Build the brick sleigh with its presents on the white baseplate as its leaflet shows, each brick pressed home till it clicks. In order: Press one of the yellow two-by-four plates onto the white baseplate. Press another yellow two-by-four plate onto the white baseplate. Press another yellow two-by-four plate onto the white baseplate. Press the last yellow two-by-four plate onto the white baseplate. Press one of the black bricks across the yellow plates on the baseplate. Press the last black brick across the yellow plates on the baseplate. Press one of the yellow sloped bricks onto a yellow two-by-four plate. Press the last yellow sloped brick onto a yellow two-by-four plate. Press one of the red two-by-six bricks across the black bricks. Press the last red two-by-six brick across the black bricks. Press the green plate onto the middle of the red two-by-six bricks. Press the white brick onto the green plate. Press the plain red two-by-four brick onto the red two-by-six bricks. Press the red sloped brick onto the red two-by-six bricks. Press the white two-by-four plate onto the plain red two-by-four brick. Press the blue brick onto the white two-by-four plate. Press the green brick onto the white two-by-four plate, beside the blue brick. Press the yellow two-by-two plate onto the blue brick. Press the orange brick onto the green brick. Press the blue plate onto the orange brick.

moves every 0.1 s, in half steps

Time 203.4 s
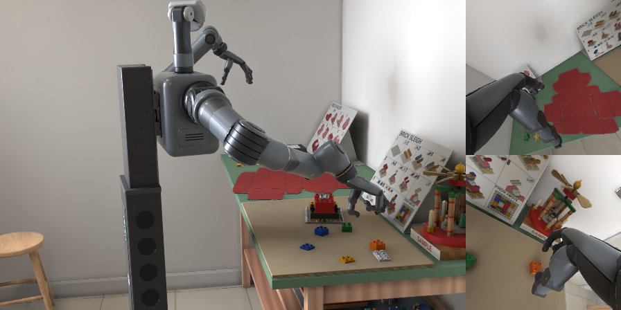C512 R598631639503600500599497490027t517516610i526573609m506544574r487540567e509560581 L503544838499600500404499472096t517513622i529394623m506393625r482393621e416555816

R522542415499500499500t500499498i500502500m500500501r500501500e484484491
R519554428t500498500i500502501
R514560445t500497499i501505502r500500501 L500500500
R509552463
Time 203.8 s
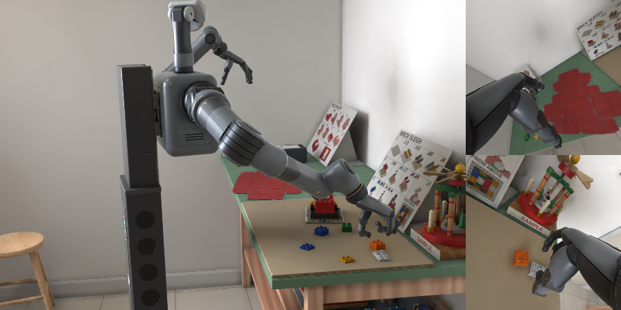C512 R602642625503600499599497490026t517517608i526574609m506544575r487541567e506560580 L503544838499600500404499472096t517513622i529394623m506393625r482393621e416555816

R505536480
R501520493
hold
hold
hold
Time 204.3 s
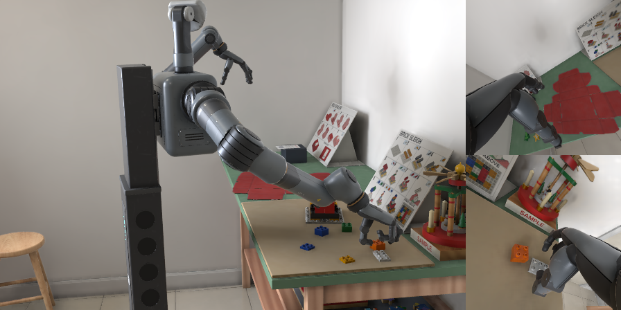C512 R602646623504600499599496490026t517517608i527575609m506544575r487540567e506563580 L503544838499600500404499472096t517513622i529394623m506393625r482393621e416555816

hold
hold
R499508499
R497516497500502500500
R498526496
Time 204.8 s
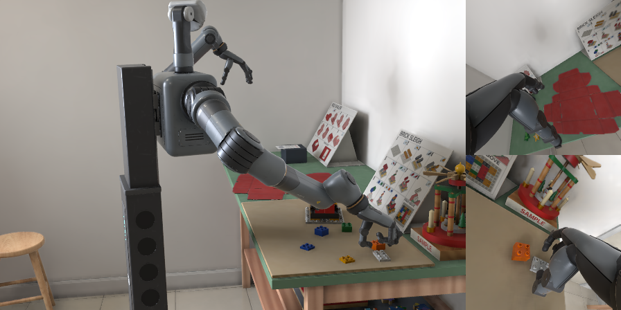C512 R602648623504600499599496489026t517517608i527575609m506544575r487540567e505565581 L503544838499600500404499472096t517513622i529394623m506393625r482393621e416555816

R500534497t500503500i500497500
R500530500t500505500i500495500
R500520500i500495500
Rt500503500i500495500
